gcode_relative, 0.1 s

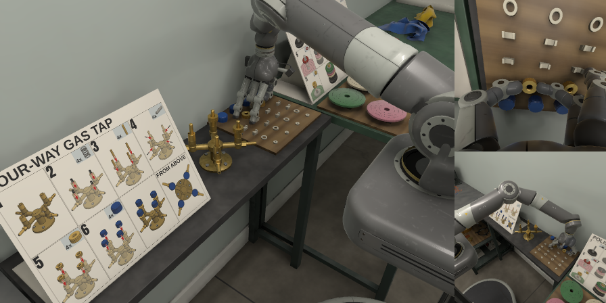R 650 -330 19, 0 4 -100, -9 100 4, 24, tips 0 -26 157, 30 107 170, 0 21 160, -30 107 170. Base. Camera 8 666 727, 49 -62 -61, -79 -62 0

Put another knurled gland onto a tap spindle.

G91 G1 X0.0 Y2.3 Z4.6 A0.1 B0.1 C0.0 S9.1
M100 (index) 0.0 -2.1 0.8
M100 (ring) 0.0 -2.1 0.8
